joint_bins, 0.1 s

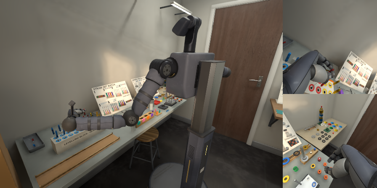R joints -36 73 25 121 33 -63 102, 459 -481 224, 37 21 -90, 50 -87 0, 5, tips 15 32 125, 15 61 125, 7 43 74, -10 40 66, -21 39 59. L joints 1 34 67 64 91 -89 -2, 381 614 218, 55 -81 -22, -83 -56 0, 0, tips 15 -37 124, 16 -58 126, 7 -43 71, -10 -40 64, -21 -40 57. Torso joints 802. Base. Camera -482 758 603, 77 -55 -32, -58 -81 1

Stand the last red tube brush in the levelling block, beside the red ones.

128 128 128 128 128 128 128 15 128 128 128 128 128 128 128 128 128 128 128 128 128 128 128 128 128 128 126 128 128 126 0 128 128 128 128 128 128 128 128 128 128 128 128 128 128 128 128 128 128 128
